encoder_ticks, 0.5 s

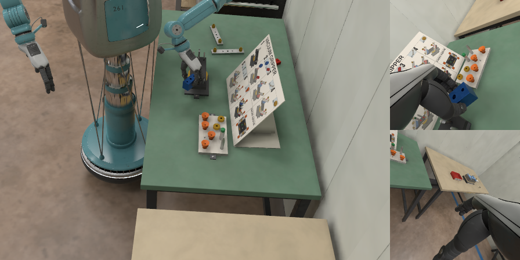R joints 9 143 -42 129 -30 5 156, 338 -455 1153, 0 0 -100, 100 0 0, 96, tips 15 -12 123, 21 106 124, 4 106 125. L joints 90 23 -111 111 -135 86 -62, 459 97 997, 0 -1 -100, -93 -36 0, 25, tips 15 -27 124, 21 -66 125, 5 -68 125. Torso joints 415. Base. Camera 1570 -794 2198, -53 45 -72, 58 81 8
2156,3673,1571,3515,1709,2104,3825,96,15,-12,123,21,106,124,4,106,125,3077,2313,785,3311,509,3026,1348,25,15,-27,124,21,-66,125,5,-68,125,415,0,0,2048

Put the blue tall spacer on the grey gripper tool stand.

2160,3675,1571,3516,1709,2108,3826,96,15,-12,123,21,106,124,4,106,125,3198,2296,763,3367,856,3228,1824,9,18,-50,116,20,-50,120,5,-61,122,413,0,0,2048
